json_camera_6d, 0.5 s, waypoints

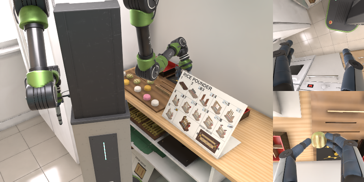R 299 -69 1628, -1 81 58, -69 -43 59, 36, tips 0 -27 145, 12 25 146, -12 26 146. L -419 111 1400, -3 67 74, 21 73 -65, 126, tips 0 75 145, 12 -74 147, -12 -74 147. Base. Camera 987, -2 -83 -56
{"right": {"position": [0.299, -0.069, 1.628], "rotation": [-0.724, 0.398, -0.563, -0.689, -0.427, 0.585], "gripper": 0.036, "thumb": [0.000, -0.027, 0.145], "index": [0.012, 0.025, 0.146], "middle": [-0.012, 0.026, 0.146]}, "left": {"position": [-0.419, 0.111, 1.400], "rotation": [0.977, -0.134, 0.164, 0.209, 0.730, -0.651], "gripper": 0.126, "thumb": [0.000, 0.075, 0.145], "index": [0.012, -0.074, 0.147], "middle": [-0.012, -0.074, 0.147]}, "base": [0.000, 0.000, 0.000]}

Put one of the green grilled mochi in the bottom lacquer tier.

{"right": {"position": [0.456, -0.068, 1.595], "rotation": [-0.972, 0.137, -0.193, -0.234, -0.678, 0.697], "gripper": 0.021, "thumb": [0.000, -0.021, 0.144], "index": [0.012, 0.021, 0.145], "middle": [-0.012, 0.022, 0.145]}, "left": {"position": [-0.418, 0.111, 1.400], "rotation": [0.977, -0.134, 0.164, 0.209, 0.730, -0.651], "gripper": 0.126, "thumb": [0.000, 0.075, 0.145], "index": [0.012, -0.074, 0.147], "middle": [-0.012, -0.074, 0.147]}, "base": [0.000, 0.000, 0.000]}
